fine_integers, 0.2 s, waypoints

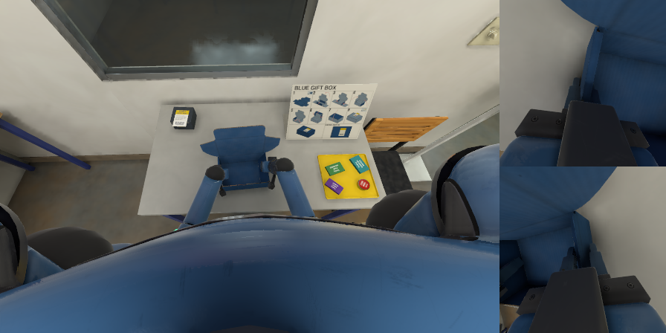R 462 -126 58, 43 21 -88, -1 -97 -23, 27. L 457 110 24, 38 2 -92, 0 -100 -2, 14. Base. Head -6 66. Camera 85 -7 918, 41 -4 -91, -11 -99 0
46189,-12601,5812,-28403,873,-6433,2750,45651,10980,2369,-30568,28,-6107,1385,0,0,0,-1056,11505

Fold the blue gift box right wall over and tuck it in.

46364,-12921,4266,-29731,495,-6513,2523,45566,11229,1029,-30164,71,-6505,490,0,0,0,-1044,11505
